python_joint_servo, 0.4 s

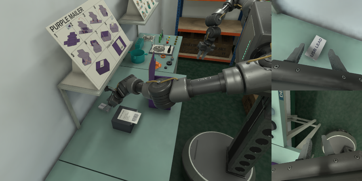R joints 77 79 -111 138 -57 -35 21, 311 -403 76, 23 5 -97, -85 -47 -22, 30. L joints 69 17 -93 49 -33 -34 118, 786 240 39, 66 13 -74, 19 -98 0, 69. Torso joints 785. Base. Camera 301 857 841, 30 -67 -68, -93 -37 -5
right.servo_j([1.351, 1.379, -1.936, 2.417, -0.988, -0.604, 0.359])
right.gripper.move(0.030)
left.servo_j([1.211, 0.295, -1.627, 0.849, -0.579, -0.586, 2.052])
left.gripper.move(0.069)
torso.move(0.785)
base.move(0.000, 0.000, 0.000)

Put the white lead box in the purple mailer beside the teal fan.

right.servo_j([1.352, 1.379, -1.936, 2.419, -0.990, -0.607, 0.362])
left.servo_j([1.181, 0.210, -1.636, 0.632, -0.508, -0.477, 1.970])
left.gripper.move(0.057)
